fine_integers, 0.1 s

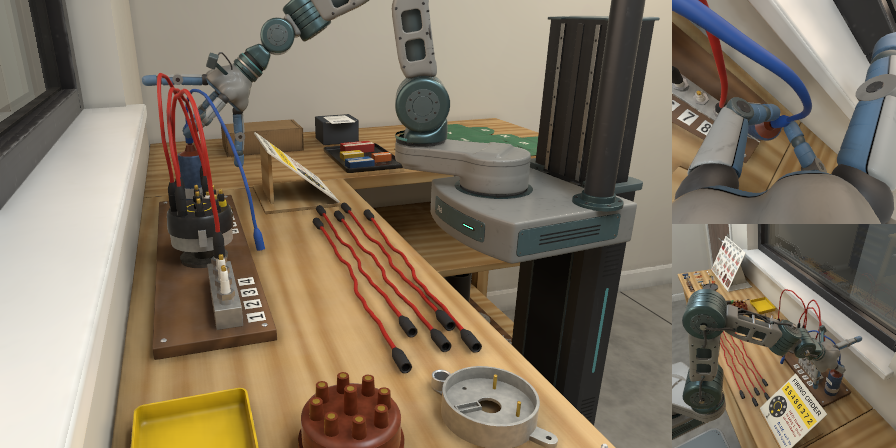R 634 -261 1045, 74 -7 -67, -9 -100 1, 15, tips 0 -21 157, 124 0 138, 0 13 159, -124 0 138. Base. Camera 755 963 1283, -32 -88 -36, -94 34 -2
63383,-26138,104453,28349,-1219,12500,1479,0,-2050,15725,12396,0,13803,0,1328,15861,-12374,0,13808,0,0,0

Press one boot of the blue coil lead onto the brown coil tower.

63409,-26051,104419,28362,-1202,12498,0,0,-167,14717,11791,0,14311,0,-1318,13892,-11870,0,14266,-1,0,1
